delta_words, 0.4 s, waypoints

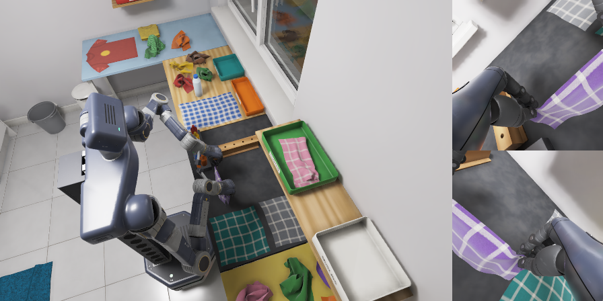R -67 1193 562, -1 100 0, 87 1 49, 0, tips 15 39 126, 25 52 126, 2 51 126, -10 43 56, -22 42 51. L -123 1193 739, -1 100 0, -99 -1 -16, 0, tips 14 -39 126, 23 -49 125, 7 -51 126, -10 -43 56, -22 -42 51. Base. Camera 1338, -5 82 57, 100 6 0

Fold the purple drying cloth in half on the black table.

R right 37 down 23 away 13 tipnear 1 tipleft 3t502525490i496488495m503487493r499500501l501499501 L right 36 down 23 away 14 tipnear 1 tipleft 3t503475490i497510495m498511494r500500500l500500501 B500500500
